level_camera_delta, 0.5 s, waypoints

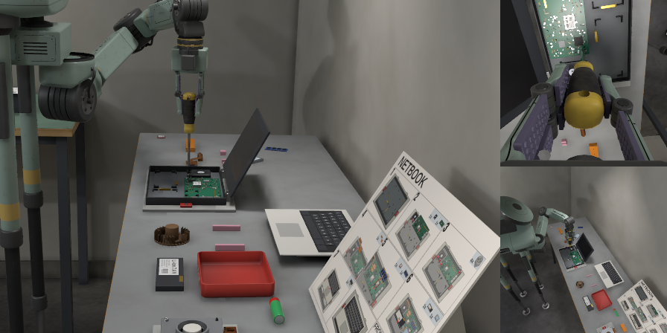R -135 387 1859, 0 100 1, -100 0 4, 31. Base. Camera 592, 1 28 96, 100 -4 0

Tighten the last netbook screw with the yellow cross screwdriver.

R520499464499415500491 B500500500
